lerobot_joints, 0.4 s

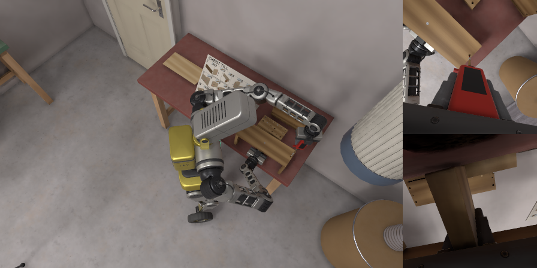R joints 57 14 -124 87 116 61 -47, 426 89 76, 71 70 0, -70 71 -1, 18. L joints 110 -6 -102 44 114 -95 124, 529 -34 351, 0 0 -100, 96 -26 0, 42. Torso joints 477. Base. Camera -17 -509 1580, 4 43 -90, 99 -12 -2
{"right_j1.pos": 56.7, "right_j2.pos": 14.1, "right_j3.pos": -123.9, "right_j4.pos": 87.1, "right_j5.pos": 115.7, "right_j6.pos": 61.0, "right_j7.pos": -46.7, "right_grip.pos": 16, "left_j1.pos": 110.0, "left_j2.pos": -6.3, "left_j3.pos": -101.7, "left_j4.pos": 44.0, "left_j5.pos": 113.6, "left_j6.pos": -95.1, "left_j7.pos": 124.0, "left_grip.pos": 38, "t1.pos": 477.0, "forward.pos": 0.0, "left.pos": 0.0, "turn_left.pos": 0.0}

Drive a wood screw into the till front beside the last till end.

{"right_j1.pos": 56.8, "right_j2.pos": 14.3, "right_j3.pos": -123.8, "right_j4.pos": 87.5, "right_j5.pos": 115.9, "right_j6.pos": 61.0, "right_j7.pos": -46.5, "right_grip.pos": 0, "left_j1.pos": 108.7, "left_j2.pos": -4.9, "left_j3.pos": -102.0, "left_j4.pos": 47.2, "left_j5.pos": 112.6, "left_j6.pos": -93.2, "left_j7.pos": 125.5, "left_grip.pos": 29, "t1.pos": 477.4, "forward.pos": 0.0, "left.pos": 0.0, "turn_left.pos": 0.0}
